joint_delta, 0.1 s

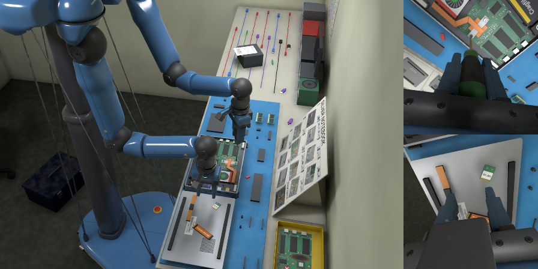R joints 5 1 104 0 -105 -95, 437 -249 109, 0 0 -100, 100 -1 0, 44. L joints -27 23 87 0 -110 58, 513 -3 176, 0 0 -100, -52 86 0, 30. Torso joints 835. Base. Camera 624 -1194 1259, -15 73 -67, 98 20 -1

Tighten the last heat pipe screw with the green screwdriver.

L501496503501504759490 B500500500
